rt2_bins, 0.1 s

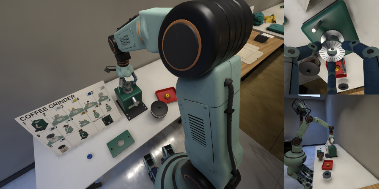R 479 106 982, 0 -1 -100, 69 -73 0, 46, tips 0 -30 147, 27 15 147, -26 16 146. Base. Head -22 53. Camera 44 182 1452, 55 -22 -80, -37 -93 0

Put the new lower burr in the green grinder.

0 128 128 123 128 128 128 199 128 128 128 128 128 128 128 128 128 128 128 128 128 128
